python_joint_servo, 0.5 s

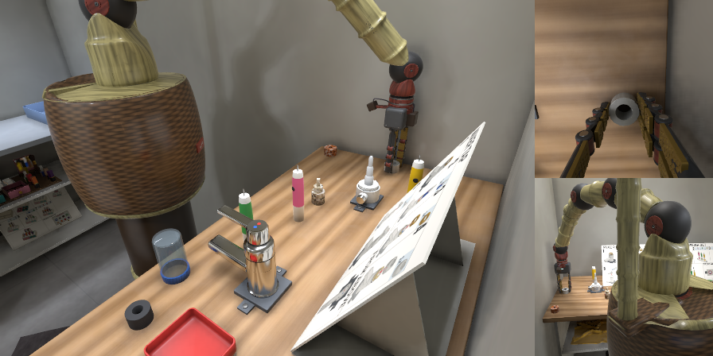R joints -5 65 17 56 0 42 37, 767 70 26, -1 0 -100, 52 85 0, 41. Torso joints 417. Base. Camera 515 -840 477, -13 87 -48, 99 11 -6
arm.servo_j([-0.093, 1.131, 0.303, 0.969, 0.003, 0.739, 0.640])
arm.gripper.move(0.041)
torso.move(0.417)
base.move(0.000, 0.000, 0.000)

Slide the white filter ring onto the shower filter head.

arm.servo_j([-0.093, 0.982, 0.304, 1.058, 0.003, 0.799, 0.640])
arm.gripper.move(0.036)
